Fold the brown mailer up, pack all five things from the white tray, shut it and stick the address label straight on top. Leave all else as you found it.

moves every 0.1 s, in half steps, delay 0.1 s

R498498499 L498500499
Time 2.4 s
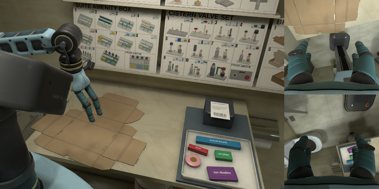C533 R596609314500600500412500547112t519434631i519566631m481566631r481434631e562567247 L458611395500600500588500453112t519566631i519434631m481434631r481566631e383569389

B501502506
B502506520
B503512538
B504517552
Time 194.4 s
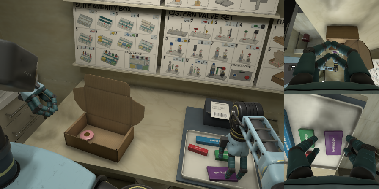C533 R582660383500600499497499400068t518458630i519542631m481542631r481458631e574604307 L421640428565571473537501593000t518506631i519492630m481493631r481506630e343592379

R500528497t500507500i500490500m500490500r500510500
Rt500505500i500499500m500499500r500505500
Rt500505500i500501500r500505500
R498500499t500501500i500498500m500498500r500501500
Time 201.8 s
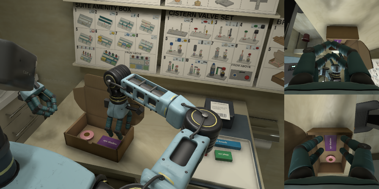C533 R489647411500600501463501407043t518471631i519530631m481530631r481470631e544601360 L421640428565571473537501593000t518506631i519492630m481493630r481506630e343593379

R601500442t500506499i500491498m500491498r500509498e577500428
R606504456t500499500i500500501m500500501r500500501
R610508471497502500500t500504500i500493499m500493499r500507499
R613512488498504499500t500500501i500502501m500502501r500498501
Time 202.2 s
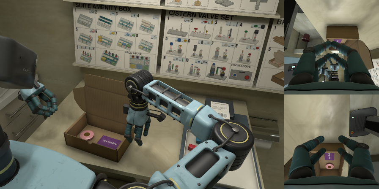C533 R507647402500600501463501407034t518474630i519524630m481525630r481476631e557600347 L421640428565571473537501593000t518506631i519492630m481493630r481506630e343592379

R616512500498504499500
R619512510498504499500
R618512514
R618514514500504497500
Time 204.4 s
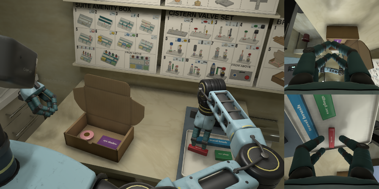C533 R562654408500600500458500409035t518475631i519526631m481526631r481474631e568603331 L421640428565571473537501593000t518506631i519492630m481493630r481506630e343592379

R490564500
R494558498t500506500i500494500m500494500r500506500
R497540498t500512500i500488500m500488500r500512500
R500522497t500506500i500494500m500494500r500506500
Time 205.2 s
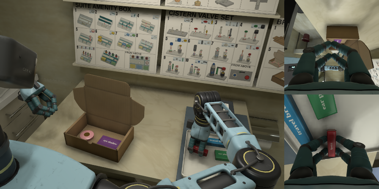C533 R560666408500600500457500410015t518484630i519516630m481516630r481484630e567607331 L421640428565571473537501593000t518506631i519492630m481493630r481506630e343592379

R500496497
R500488497
R498462499
R498438499
R492424497
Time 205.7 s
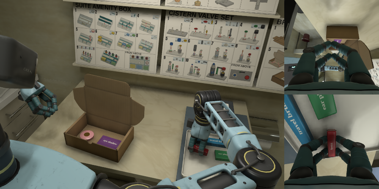C533 R560664408500600500457500410014t518485630i519516630m481515630r481485630e567607331 L421640428565571473537501593000t518506631i519492630m481493630r481506630e343592379

R482426494
R455442490500498500500 Lt500499499
R428460487
R403476484498496499500
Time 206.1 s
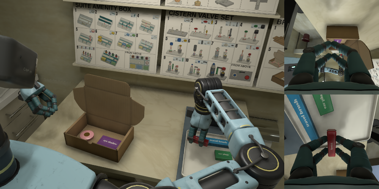C533 R557652408500600501457500410014t518485630i519516630m481515630r481485630e568603331 L421640428565571473537501593000t518506631i519492630m481493630r481506630e343592379

R388486481 Lt500498499
R381490480499496502500
R379492479499496502500e485494531
R379494479499494502500
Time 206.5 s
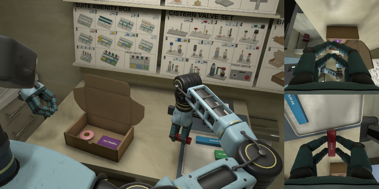C533 R540649405501600500459501409014t518485630i519516630m481515630r481485630e567603333 L421640428565571473537501593000t518506630i519493630m481493630r481506630e343592379

R381494480
R381494483499496502500
R382494489500496503500 Lr500497499
R386496501
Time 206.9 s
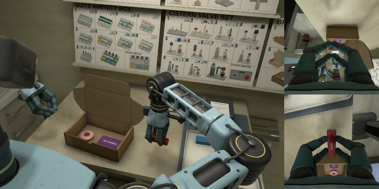C533 R519647402501600500461500408014t518485630i519516630m481515630r481485630e563602340 L421640428565571473537501593000t518506630i519493630m481493630r481506630e343592379

R388496515
R392498533499498502500
R395500545
R397502554
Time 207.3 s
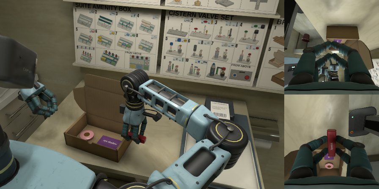C533 R499647404500600500463500407014t518485630i519516630m481515630r481485630e554602351 L421640428565571473537501593000t518506630i519493630m481493630r481507630e343592379

R398502559
R398502559
R404502557
R435502539
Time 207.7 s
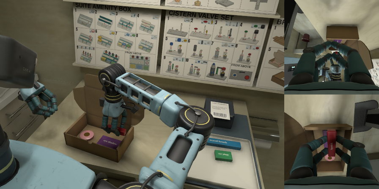C533 R481647414500600499463499407014t518485630i519516630m481515630r481485630e537601364 L421640428565571473537501593000t518506630i519493630m481493630r481507630e343592379

R469500519
hold
hold
Li500504499
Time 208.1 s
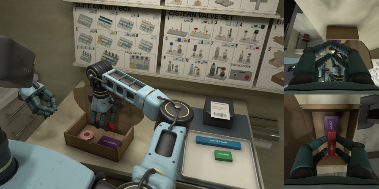C533 R472648420500600499463499407014t518485630i519516630m481516630r481485630e528601367 L421640428565571473537501593000t518506630i519493630m481493630r481507630e343592379

hold
hold
hold
hold
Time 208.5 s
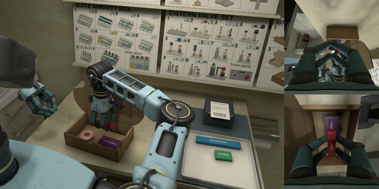C533 R473648420500600500463500407014t518485630i519516630m481516630r481485630e528601367 L421640428565571473537501593000t518506630i519493631m481493630r481507630e343592379

Lr500496499
R502498497
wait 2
R502526497 Lm500504499
R502556497
R501578498
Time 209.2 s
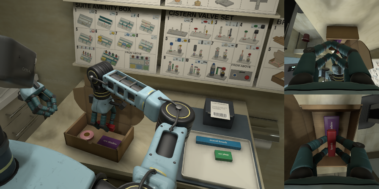C533 R473650420500600500463500407014t518485630i519516630m481516630r481485630e529601367 L421640428565571473537501593000t518506630i519493631m481493630r481506630e343592379

R501580498
R501566498 Li500503498
R502548497
R501528496
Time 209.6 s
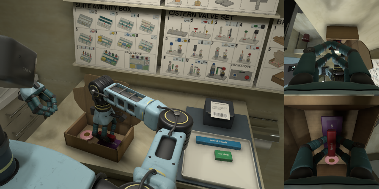C533 R473663420500600499463499407014t518485630i519516630m481516630r481485630e529607367 L421640428565571473537501593000t518506630i519493630m481493631r481506631e343592379

Rt500508497i500487495m500486495r500513495
Rt500503499i500495498m500495498r500504498
Rt500499500i500501500m500501500r500499500
Rt500497500i500503500m500503500r500497500
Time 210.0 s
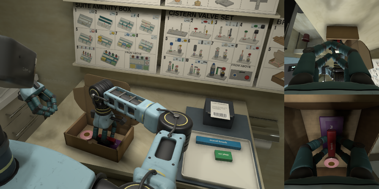C533 R473666420500600500463500407016t518484630i519516630m481516630r481484630e529609367 L421640428565571473537501593000t518506630i519493630m481493631r481506631e343592379

Rt500495500i500505500m500505500r500495500
Rr500496500
Rt500497500m500503500r500497500
Rt500498500i500502500m500502500r500498500 Lr500497498
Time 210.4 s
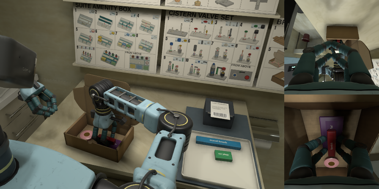C533 R473666420500600500463500407026t518479630i519521630m481521631r481479630e529609367 L421640428565571473537501593000t518506630i519493630m481493631r481506631e343592379

Rt500498500m500502500r500498500
Rt500498501i500501501
R502498497 Lr500497499
R502488497i500501500
R502472497
R501442498
R504418498t500494499i500506500m500506500r500494500
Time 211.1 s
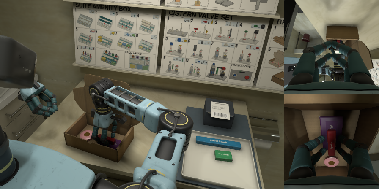C533 R473664420500600500463500407030t518477631i519523631m481523631r481477631e529608367 L421640428565571473537501593000t518506630i519493630m481494630r481507630e343592379

R514410491t500489500i500512501m500512501r500488501
R530420480i500510500
R557448462i500507500m500507500r500493500
R580474447
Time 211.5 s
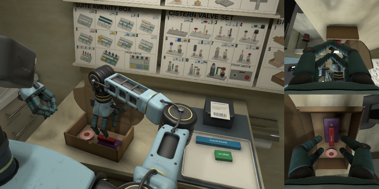C533 R475650419500600500463500407048t518467631i519532631m481532631r481468631e531602366 L421640428565571473537501593000t518506630i519493630m481494630r481507630e343592379

R599490438
R604496435
R607500437
R607502442
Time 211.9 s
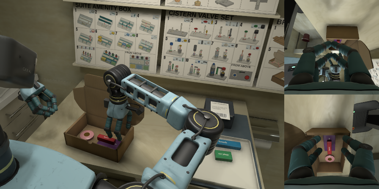C533 R490646409500600501463501407052t518466631i519534631m481534631r481466631e546602358 L421640428565571473537501593000t518506630i519493630m481494630r481507630e343592379

R611504452498498499500
R615506465498496499500
R619508480498492499500
R621510489498490499500e543494437
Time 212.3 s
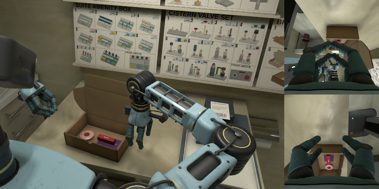C533 R509647401500600501464501407052t518466631i519534631m481535631r481466631e560603344 L421640428565571473537501593000t518506630i519493630m481494630r481507630e343592379

R621510497498490499500e531496444
R622508499498490499500
R622508499498490499500
R622510499501490498500
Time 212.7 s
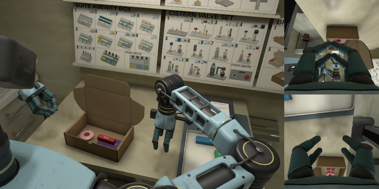C533 R530649400499600500470500405052t518466631i519534631m481535631r481466631e567602333 L421640428565571473537501593000t518506630i519493630m481494630r481507630e343592379

R622510499501490498500
R622510499501490498500
R620508501501490498500 Li500504499
R620508501501490498500
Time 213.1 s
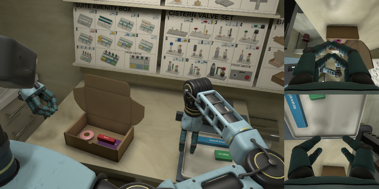C533 R551650401499600500476500403052t518466631i519534631m481535631r481466631e570603326 L421640428565571473537501593000t518506630i519493630m481494630r481507630e343592379

R620508501501490498500
R620508501501490498500
R609508500500492497500
R592508500500492497500
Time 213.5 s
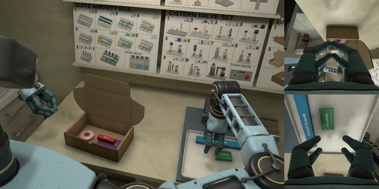C533 R572652401499600500482500402052t518466631i519534631m481535631r481466631e570603324 L421640428565571473537501593000t518506630i519493630m481494630r481507630e343592379

R559506501
R527506500
hold
hold
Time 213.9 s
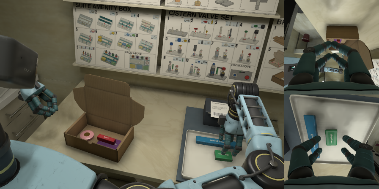C533 R585653401499600499486499401052t518466631i519534631m481535631r481466631e570603326 L421640428565571473537501593000t518506630i519493630m481494630r481507630e343592379

hold
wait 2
Lr500496498
R496498499
hold
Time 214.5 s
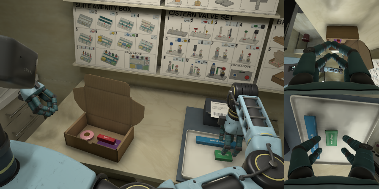C533 R585654401500600500486500401052t518466631i519534631m481535631r481466631e570604326 L421640428565571473537501593000t518506630i519493630m481494630r481507630e343592379

hold
hold
hold
R494526498501498498500
R491552499501496498500 Li500503498
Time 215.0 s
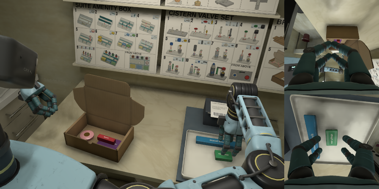C533 R584654402500600500486500401052t518466631i519534631m481535631r481466631e570604326 L421640428565571473537501593000t518506630i519493630m481494630r481506630e343592379

R491566499500496500500
R496558499t500506500i500494500m500494500r500506500
R498540499t500512500i500488500m500488500r500512500 Li500503499
R500522497t500502500i500498500m500498500r500502500
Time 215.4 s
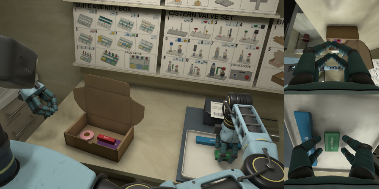C533 R583664402500600499488499401047t518469631i519532631m481532631r481468631e569606326 L421640428565571473537501593000t518506630i519493630m481494630r481506630e343592379

Rt500506498i500490498m500490498r500510498 Lr500497499
Rt500502500i500498500m500498500r500502500
Rt500508499i500490498m500491498r500509498
Rt500512497i500484496m500484496r500516496
R498496499t500514496i500479494m500479494r500520494
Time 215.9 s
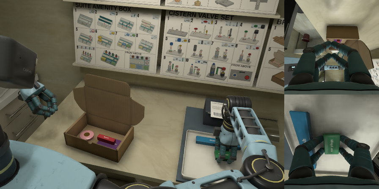C533 R583666402500600500488500401036t518474631i519527631m481527631r481474631e569607326 L421640428565571473537501593000t518506630i519493630m481494630r481507630e343592379

R500486497m500480494
R498460499
R497436498e501474498
R491424499
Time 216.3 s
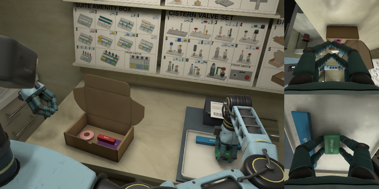C533 R583664402500600500488500401034t518475631i519526631m481526631r481475631e569607326 L421640428565571473537501593000t518506630i519493630m481494630r481507630e343592379

R480428498
R451444496500504500500
R422462495500508500500
R398478495500510500500
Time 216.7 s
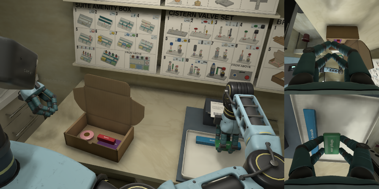C533 R580652402500600500487500401034t518475631i519526631m481526631r481475631e570602325 L421640428565571473537501593000t518506630i519493630m481494630r481507630e343592379

R386488494499512502500 Li500504498
R379494493499512502500
R378494495499512502500
R376494494499510502500 Li500504499
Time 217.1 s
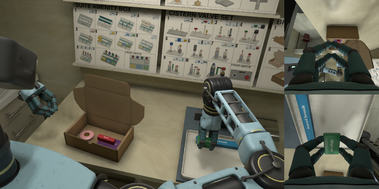C533 R562649401501600500480500402034t518475631i519526631m481526631r481475631e570602325 L421640428565571473537501593000t518506630i519493630m481494630r481507630e343592379

R376494494500510503500
R376496494500512503500
R378496495500512503500
R378494495499512502500
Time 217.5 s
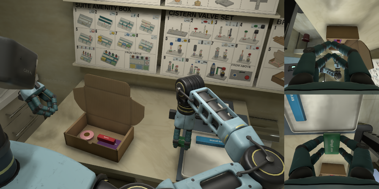C533 R540648400501600500474501403034t518475631i519526631m481526631r481475631e568602329 L421640428565571473537501593000t518506630i519493630m481494630r481507630e343592379

R378494495499512502500e472492556
R378494498499512502500e463496562
R380494502500510503500e460494565
R381498510500508503500
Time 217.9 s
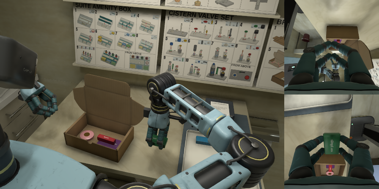C533 R519647400501600500467500406034t518475631i519526631m481526631r481475631e564602339 L421640428565571473537501593000t518506630i519493630m481494630r481507630e343592379

R386498521
R389500533
R392500543
R392500550502502501500 Li500503498
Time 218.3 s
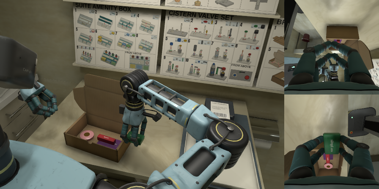C533 R499647404500600500463500407034t518475631i519526631m481526631r481475631e554601351 L421640428565571473537501593000t518506630i519493630m481494630r481507630e343592379

R392500553
R394500554
R396500555502500501500
R396502555
